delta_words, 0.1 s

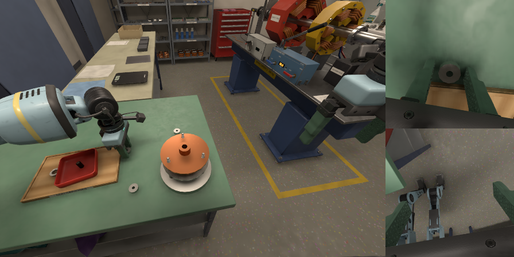R 292 219 197, 0 100 -1, 100 0 3, 110. L -245 434 325, 1 100 0, 13 0 -99, 40. Base. Camera 450, 0 70 71, 100 0 0

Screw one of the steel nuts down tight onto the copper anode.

R right 0 L right 0 close 40 B500500500
